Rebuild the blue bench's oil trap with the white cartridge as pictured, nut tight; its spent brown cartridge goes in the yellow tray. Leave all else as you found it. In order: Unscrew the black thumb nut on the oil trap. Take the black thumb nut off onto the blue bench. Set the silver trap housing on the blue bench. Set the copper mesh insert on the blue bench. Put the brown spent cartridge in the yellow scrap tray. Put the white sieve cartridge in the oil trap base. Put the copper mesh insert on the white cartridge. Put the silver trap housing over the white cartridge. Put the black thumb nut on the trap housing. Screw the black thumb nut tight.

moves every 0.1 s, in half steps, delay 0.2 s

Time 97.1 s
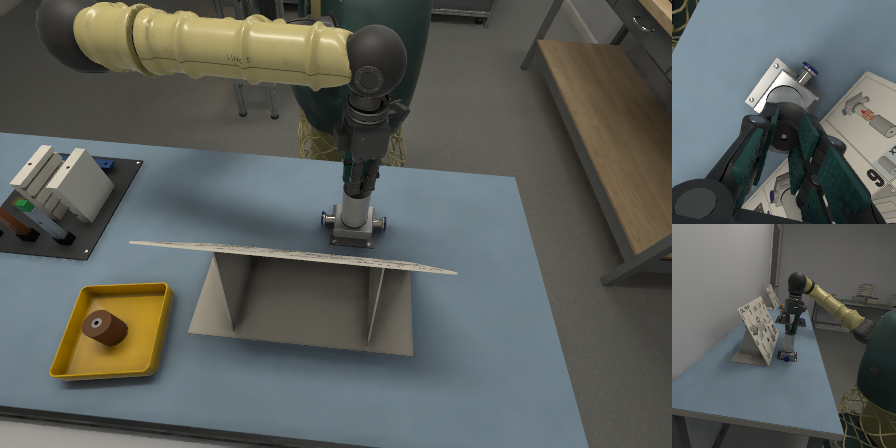C557 R516622353501600500498500400021e401574387

R500506500500604500500
R500506500500604500500e505476514
R500506500500604500500
R500506500500606500500e505476514
R500506500500608500500
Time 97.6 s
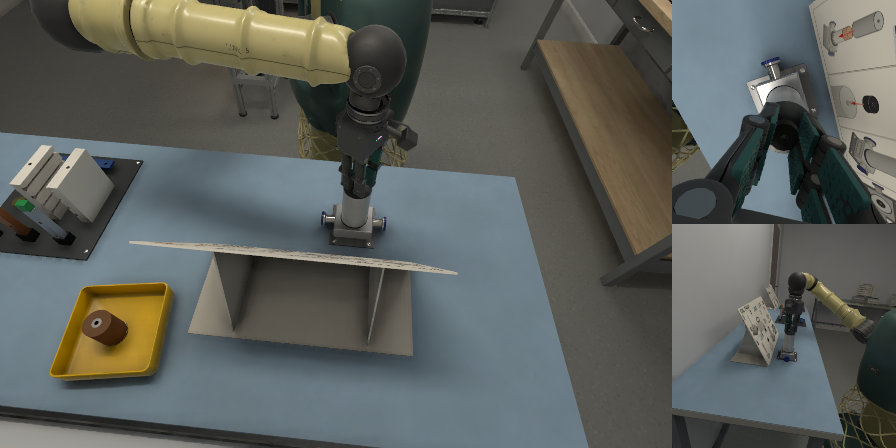C557 R516622353501600500416501445021e402567391

R500506500500610500500e509470516
R500506500500610500500
R500506500500610500500e510468517
R500506500500610500500
R500506500500610500500e515464521
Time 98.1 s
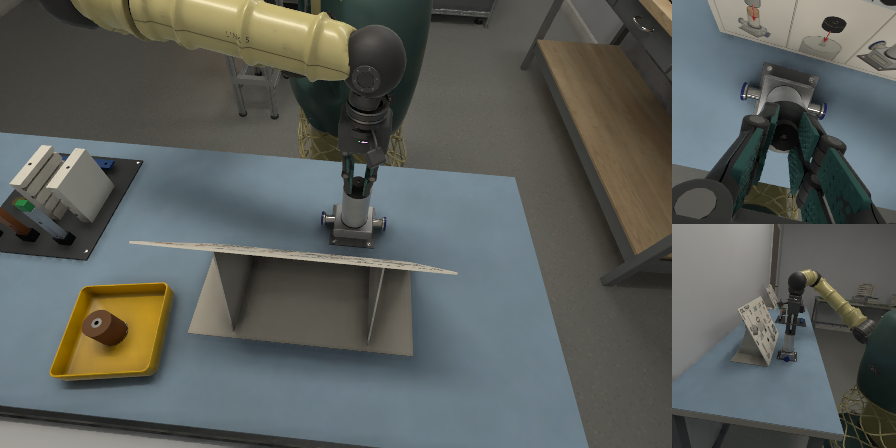C557 R516622353501600500410501543021e404559396

R500506500500610503500e516462523
R500506500500610500500
R500506500500596500500e519460523
R500506500501570502500
R500506500500552500500e513480511
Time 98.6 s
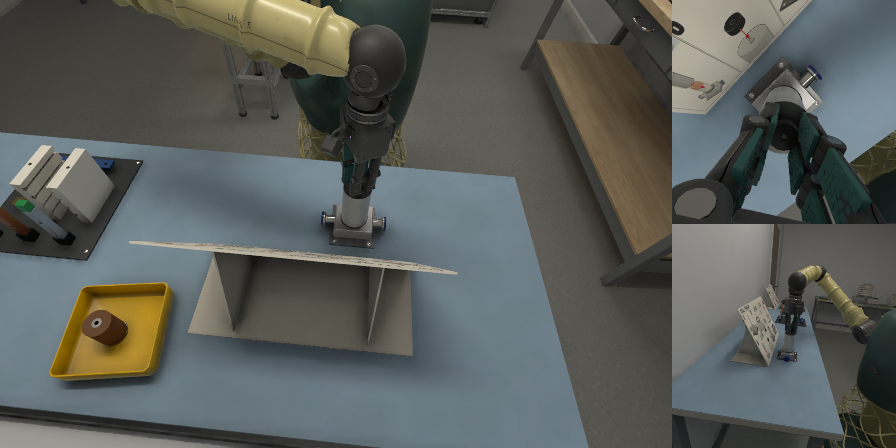C557 R516622353501600500485500599021e408548403

R502506499498546501500
R502506499501546502500
R502506499501540502500e533448533
R500506500500524500500
hold
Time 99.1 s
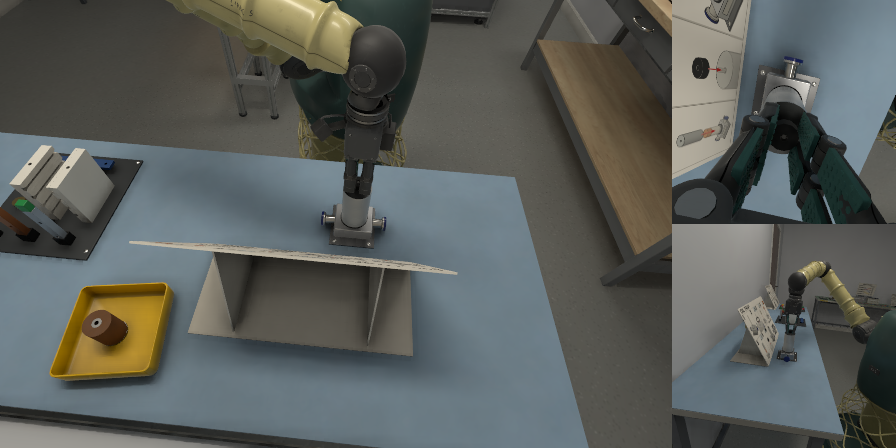C557 R516623353501600500528500596021e413539408

hold
R500506500498500501515
hold
hold
hold
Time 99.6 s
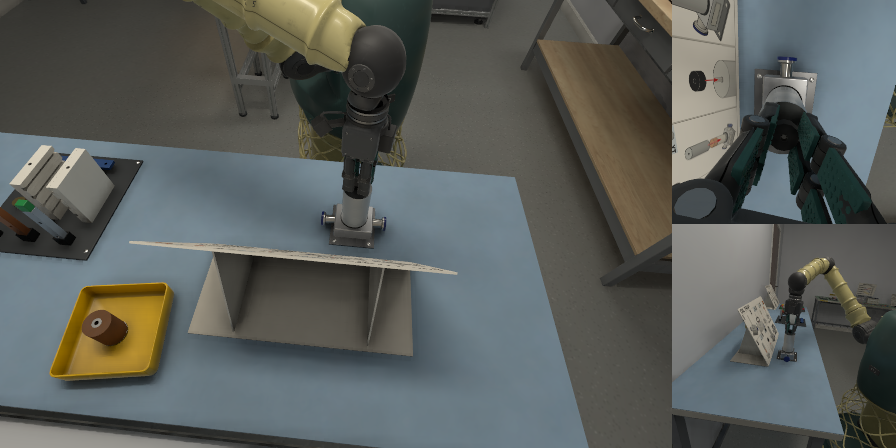C557 R516623353500600500531500595025e414538410

R503496500500486500500
R503498500500444500500
R500500500501406502500e474544470
R500502500501390502500
R500500500502392499500e473552465
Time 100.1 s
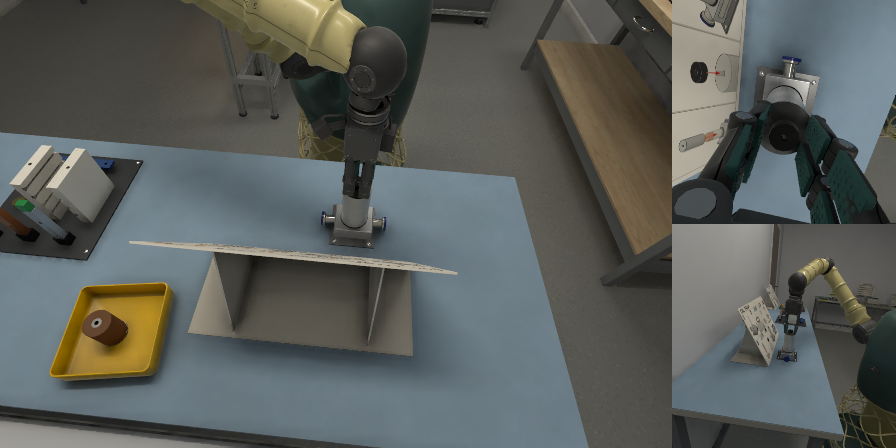C557 R516623353500600500493500600037e411542406

R501498502502392499500
R500500500500392500500e482546471
R502500499500390500500
R502500499500392500500e487542475
R501500502501394502500
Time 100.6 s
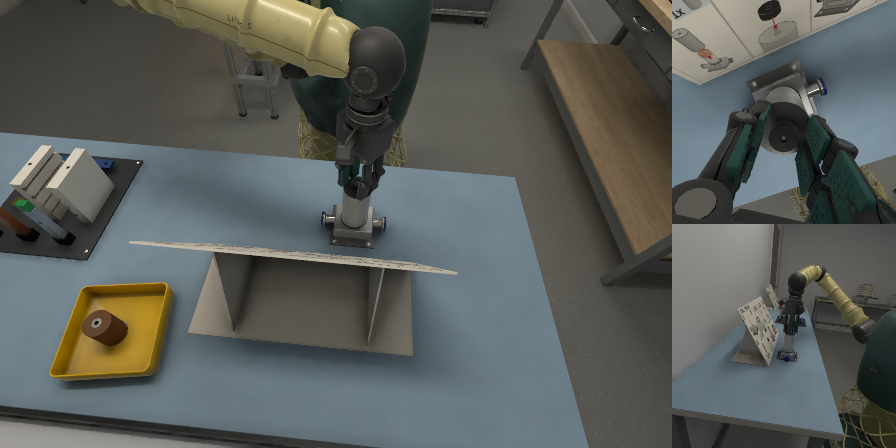C557 R516623353501600500411501545037e405555399

R501500502501392502500e490538475
R501500502500392500500
R500502500500392500500e492534481
R500500500500394500500
R501500502501394502500e494530482
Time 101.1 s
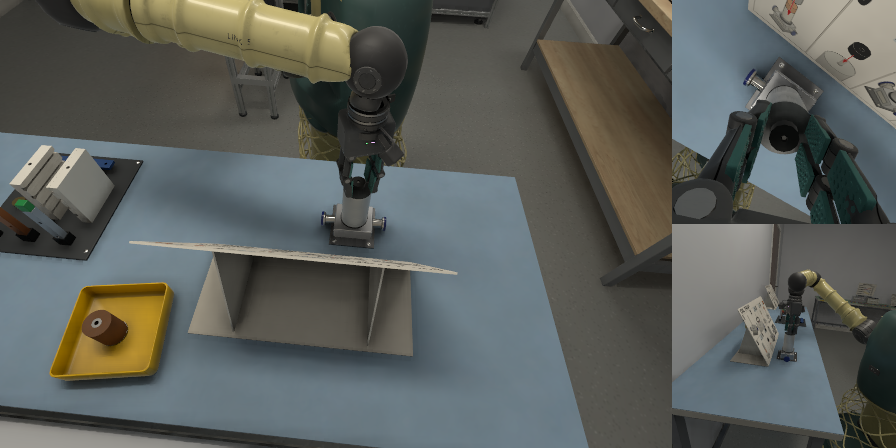C557 R516623353500600500415500448037e403565393

R501500502500396500500
R503500500500396500500e497528485
R500498500500398500500
R500498500500396500500e500526486
R501500502501398502500
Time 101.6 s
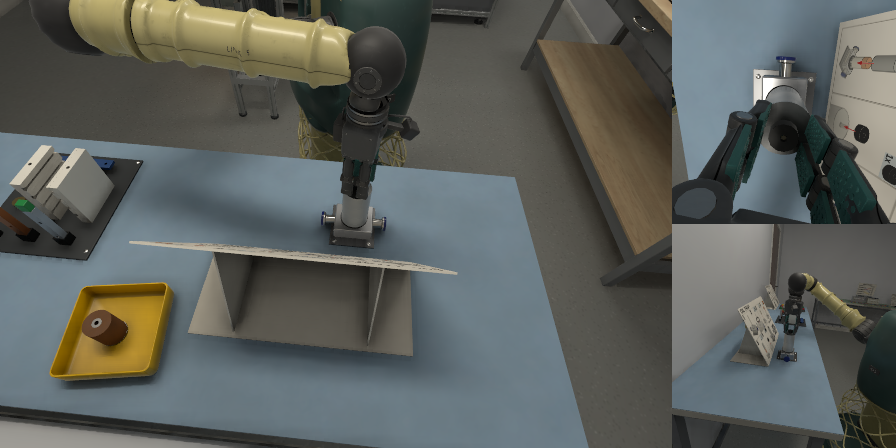C557 R516623353501600500496500400037e402572389

R501502502501398502500e500524486
R503500500500396500500
R500500500500396500500e498526487
R500498500500398500500
R501500502500396500500
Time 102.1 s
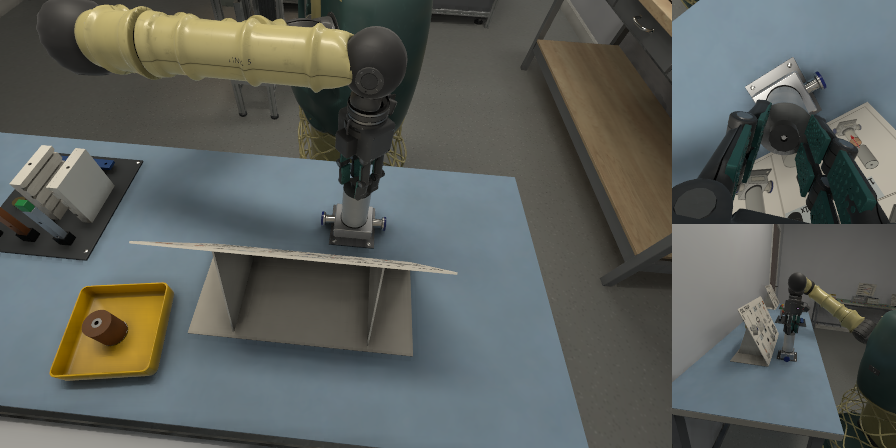C557 R516623353500600500575500433037e401579385

R501500502500396500500e500522490
R501498502500398500500
R500500500501414502500
R500500500501452502500
hold
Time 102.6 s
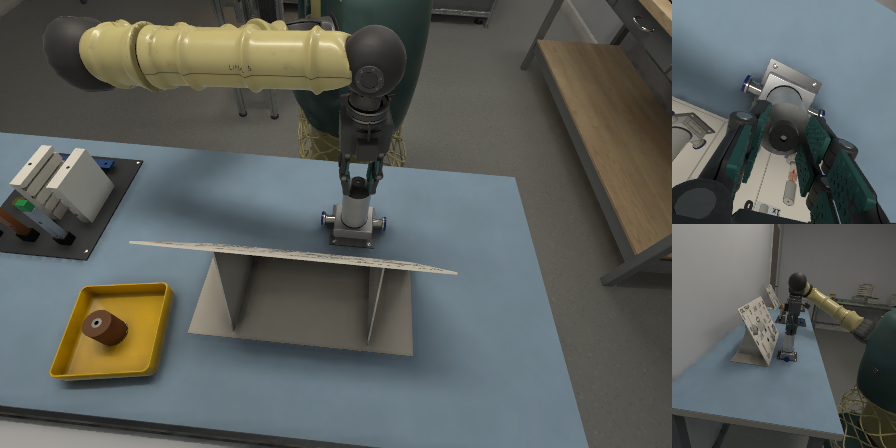C557 R516623353500600500596500529037e401583383

hold
R500500500500502500477
hold
hold
R500498500500500500500
